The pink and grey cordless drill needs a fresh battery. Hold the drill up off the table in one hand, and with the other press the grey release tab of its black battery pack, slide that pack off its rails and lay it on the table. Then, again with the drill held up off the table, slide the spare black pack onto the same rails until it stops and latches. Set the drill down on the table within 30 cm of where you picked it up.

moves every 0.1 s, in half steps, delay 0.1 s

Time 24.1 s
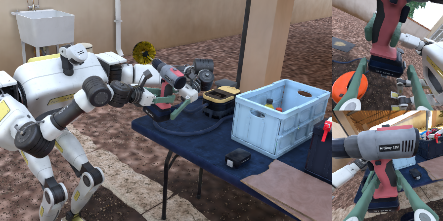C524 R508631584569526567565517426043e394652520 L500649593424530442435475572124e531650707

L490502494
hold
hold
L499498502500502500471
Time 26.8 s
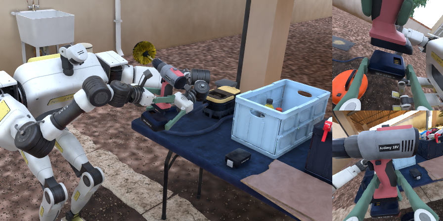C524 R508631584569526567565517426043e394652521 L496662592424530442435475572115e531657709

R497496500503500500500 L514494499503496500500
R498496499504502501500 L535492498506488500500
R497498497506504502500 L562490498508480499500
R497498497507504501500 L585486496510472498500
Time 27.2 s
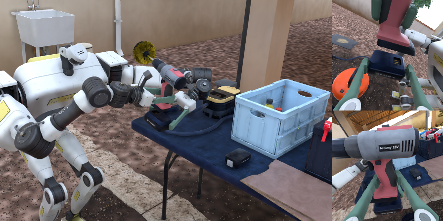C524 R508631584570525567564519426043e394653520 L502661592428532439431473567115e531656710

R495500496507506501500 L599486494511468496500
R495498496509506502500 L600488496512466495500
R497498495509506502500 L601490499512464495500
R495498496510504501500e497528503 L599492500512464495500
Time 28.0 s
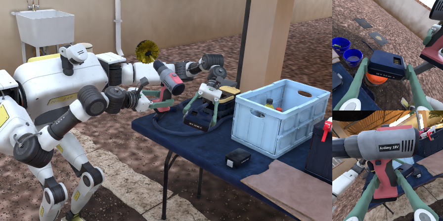C524 R508633582575519563557529423043e392663520 L544659591467549419407471520115e530646713

R494498498509506502500 L582502512509464489500
R495498496510506501500 L578504513509464489500
R495500496510506501500 L575510516506464490500
R497502495509506502500 L570512520505464488500
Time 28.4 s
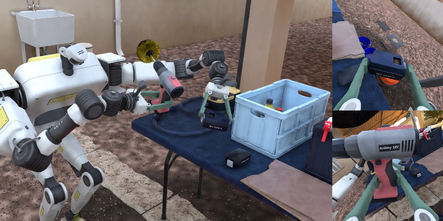C524 R507634581578515560553535423043e390667520 L562660594493556418403477492115e530644715

R495500496509506502500 L564514523505464488500
R495500496509506502500 L557516525503464487500e493502530
R495500496510506501500 L551522527503464487500
R497500495510508501500 L547524532500464487500
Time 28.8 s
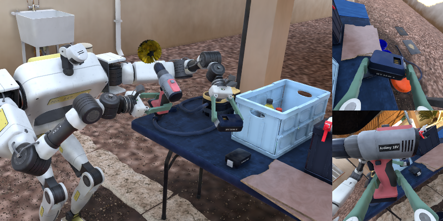C524 R507636580581513557548542423043e389672520 L576665599521559422407486465115e529645720

R495502493509508502500 L541530535500464487500
R497500495509506502500 L536532538499464489500
R495500496510506501500 L528536542498464487500
R495500496510508501500 L519538545496466486500
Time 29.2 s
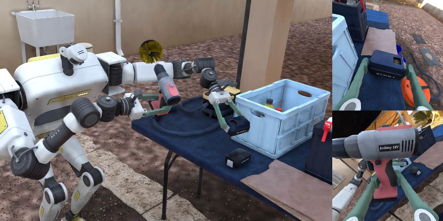C524 R507637578584509554543548424043e387677521 L585672606546556431419494441115e527648726

R495500493509508502500 L513542547495466488500
R495500493509506502500 L507548550493466489500
R495502493510506501500 L499552554491466489500
R497502495510508501500 L491554558489466491500
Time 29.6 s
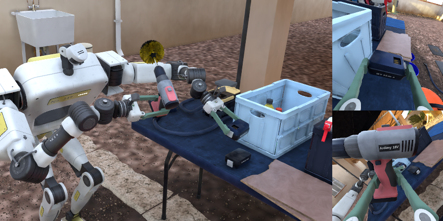C524 R506638576587506549538555426043e386681521 L588682617568548444437498422115e524652734

R495500496509508502500 L482558561489466491500
R495500496509508502500 L478560560489468491500
R495500496507506501500 L479558550490474494500
R497500497504504501500 L482552540491482495500
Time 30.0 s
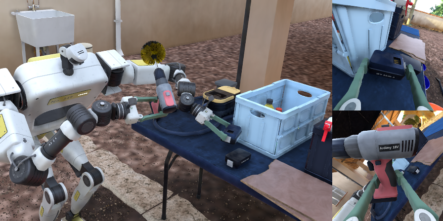C524 R505639575590504544533561428043e384686523 L584696629583539459458494409115e521656740

L488542524494490498500
R499496502500500500500 L494532513
L497526503498498499500
L499524502
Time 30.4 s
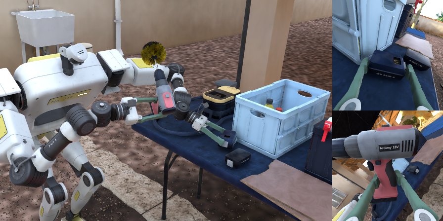C524 R505640575590504543532563429043e384688523 L582705634586537464464491407115e519659743

L500516500e503500497
L499510502500500500510
hold
hold
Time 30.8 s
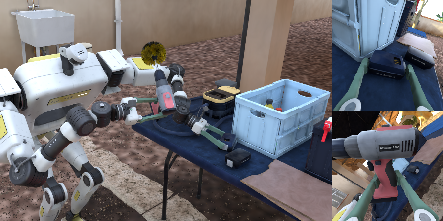C524 R505640575590503543532563429043e384688523 L582708634586536464465491407118e519660743

hold
hold
hold
L492494504
L484488507
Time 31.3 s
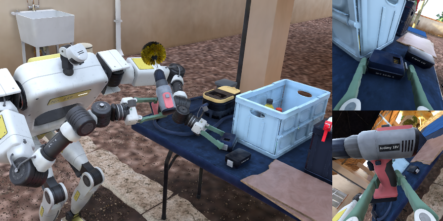C524 R505640575590503543532563429043e384688523 L582709634586537464465491407124e519660743

L471480512
L463472516
R497496500500502500500 L472466508503498497500
R496496499502502501500 L493464496504496495500
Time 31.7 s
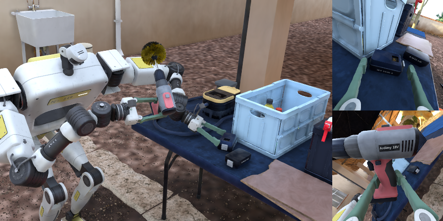C524 R505640575590503543532563429043e384688523 L577705636586536464465491407124e518658746

R497498497504504501500 L521462481505492494500
R498500496504504501500 L546458471506488490494e531530432
R497502495507506501500 L562458461508486488500e534538413
R497500495509508502500 L574458453509482489500e535538399
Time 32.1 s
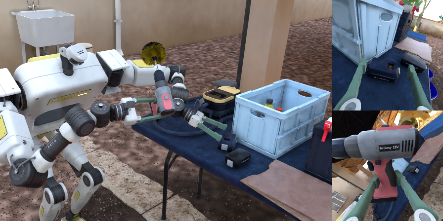C524 R505640574591503541529565430043e383689524 L580696633590533470469496405124e522660737

R495502493509508502500 L581450445508480488500e531524392
R495500493510508501500 L579450444508478488493
R496506492512510502500 L576452441505476488500
R496504492513510503500 L574452437502474488493
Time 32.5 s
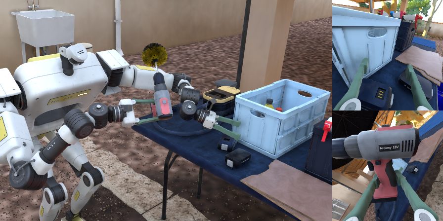C524 R504642573594501535524571434043e382694525 L597686622595526484483504402111e528665715

R494506492513510503500 L568454435499472492500
R492506491514512502500 L560456433497470495500
R493506489514514502500 L546468437493468499500
R495508490514514502500 L531478442489470504500
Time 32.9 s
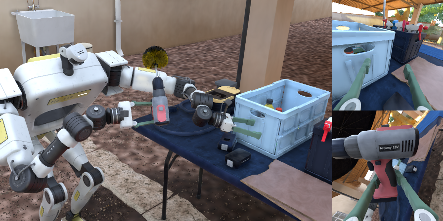C524 R503644570596499527517579442043e380699528 L612677608598521505504504400104e531661687

R495508490514512502500 L513488451488470508500
R494506492515512504500 L496496458487470512500
R495506490515512504500 L483508462484472516500
R495504493512510502500 L472516471483474520500
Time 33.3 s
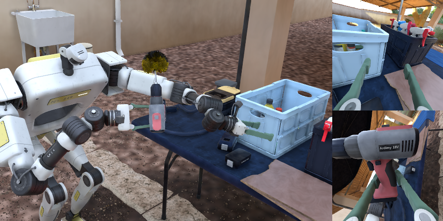C524 R503647568599499516509587452043e379705532 L616674597592529525527497404104e525658660

R495506493510510503500 L463522479485474521500
R495502493510510503500 L455528483483476523500
R495502493509508502500 L448532485484478526500
R495504493509508502500 L444534489485478527500
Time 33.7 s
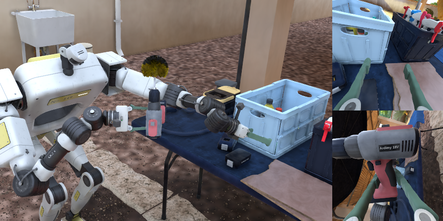C524 R502648566600499508504592461043e379708535 L609679591580547537546492412104e516656643

R495502493509508502500 L440536491485480527500
R497502495506508502500 L434538494487480528500
R497502497504508501500 L434538497485482530500e486512483
R497502497504506501500 L434538497487484528500e491518489
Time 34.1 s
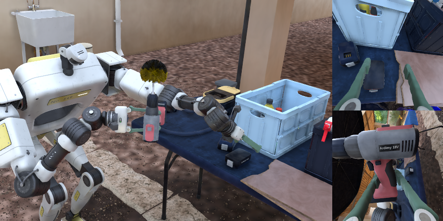C524 R501650564600500502500595469043e379711538 L596687589562566542561493421104e510655635

R498502496503506503500 L442534501489486525500e491520492
R497498497500504503500 L457522501493488518500e492512494
R497498500499502502500 L475512502497492510500e495508496
L489504501
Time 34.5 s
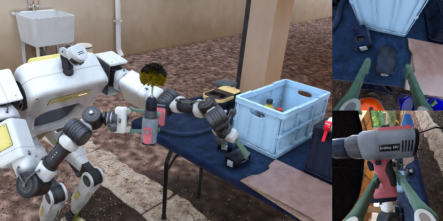C524 R501651563600502497498597474043e380712540 L584695588545579542569499428104e508659633

hold
hold
hold
hold
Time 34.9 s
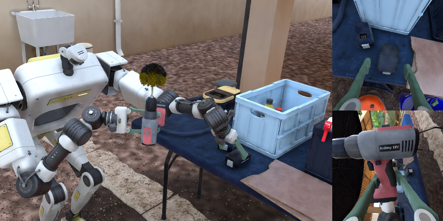C524 R500651563600502497498597475043e380713540 L583695588543580542570500429104e508660633

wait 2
L506508505
L515522510
L521534515
L523538517499502502500
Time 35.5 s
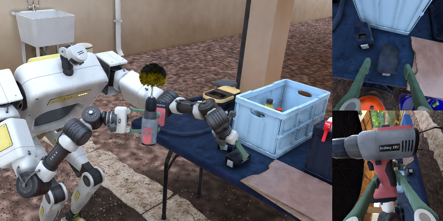C524 R500651563600502497498597475043e380712540 L584698589543580542571500429104e509660633

L520534517
L517528517500500500500
L514524514
L511522512
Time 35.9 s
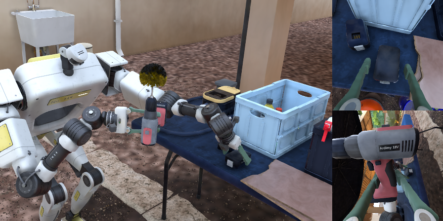C524 R500651563600502497498597475043e380712540 L589705593542580542570500429104e510662636

L508518509
L506512508
hold
hold
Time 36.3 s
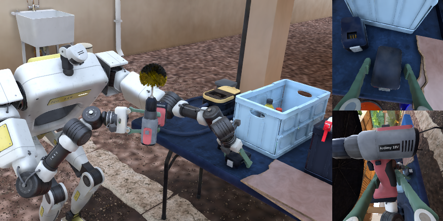C524 R500651563600502497498597475043e380712540 L591710595542580542570500429104e511664637

L500498500500500500460
L499498502500500500460
L497498500500500500460
hold
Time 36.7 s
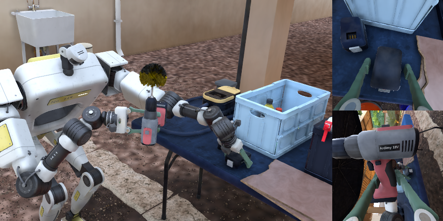C524 R500651563600502497498597475043e380712540 L591710595542580542570500429104e511664637

L500498500500500500460
L500498500498500499460
L500498500498500499490
L499498502500500500490
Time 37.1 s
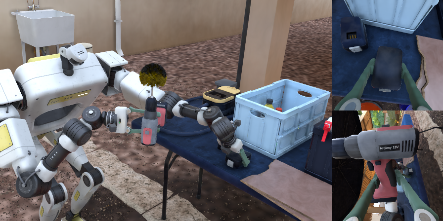C524 R500651563600502497498597475043e380712540 L591710595542580542570500429073e511664637

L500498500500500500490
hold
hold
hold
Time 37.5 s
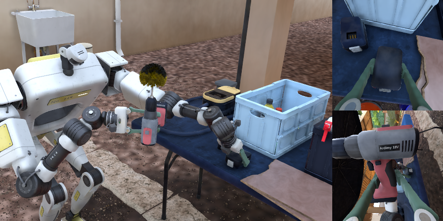C524 R500651563600502497498597475043e380712540 L591710595542580542570500429073e511664637

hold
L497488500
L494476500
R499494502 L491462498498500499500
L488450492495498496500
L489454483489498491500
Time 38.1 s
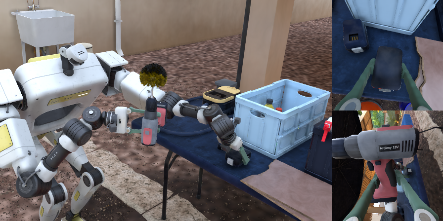C524 R501651563600502497498597475043e380712540 L590706595543581541570500429073e511664638

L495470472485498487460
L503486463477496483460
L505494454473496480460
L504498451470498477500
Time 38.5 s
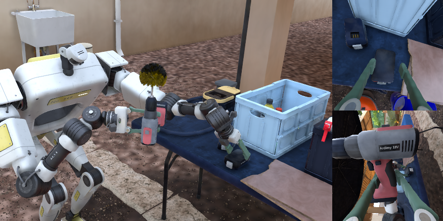C524 R501651563600502497498597475043e380712540 L589698589549581533571485431074e511667639

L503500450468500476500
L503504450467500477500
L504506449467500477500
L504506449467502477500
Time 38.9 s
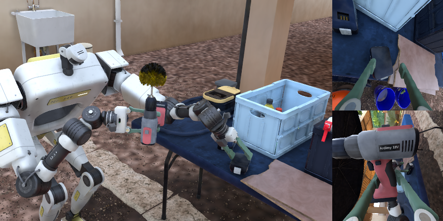C524 R500651563600502497498597474043e380712540 L590696579562577516567459438073e512674642

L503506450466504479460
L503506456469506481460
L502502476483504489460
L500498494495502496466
